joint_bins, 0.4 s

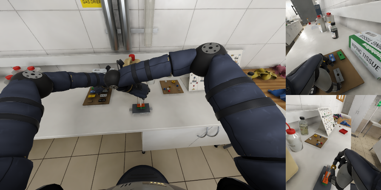R joints 104 -2 -108 90 -97 109 2, 515 -1 168, 37 1 -93, 4 -100 0, 5, tips 17 32 107, 18 60 108, 7 44 65, -10 42 58, -21 41 53. L joints 93 25 -124 70 -118 79 -23, 684 297 42, 41 2 -91, 5 -100 0, 38, tips 15 -10 125, 15 -83 125, 6 -43 74, -10 -40 66, -21 -39 60. Torso joints 686. Base. Camera 130 -2 567, 68 -2 -73, -3 -100 0

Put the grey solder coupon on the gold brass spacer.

124 128 128 124 124 128 125 0 128 128 128 128 128 128 128 128 128 128 128 128 128 128 128 121 123 128 116 127 123 126 101 128 128 128 128 128 128 128 128 128 128 128 128 128 128 128 128 128 128 128
